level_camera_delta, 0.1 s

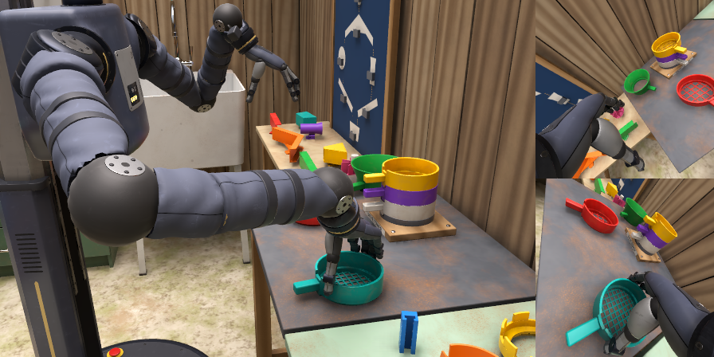R 123 471 740, 0 100 0, 54 0 84, 96, tips 16 -18 120, 21 113 120, 4 112 123, -13 108 121, -27 103 103. L 4 265 1242, 0 100 0, -100 0 -3, 96, tips 15 12 123, 21 -106 124, 4 -106 125, -13 -107 122, -28 -104 102. Base. Camera 503, -1 37 93, 100 3 0

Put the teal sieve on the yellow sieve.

R500493500500500500500t499517504i500488504m500491501r500496501l500502500 L500500500 B500500500
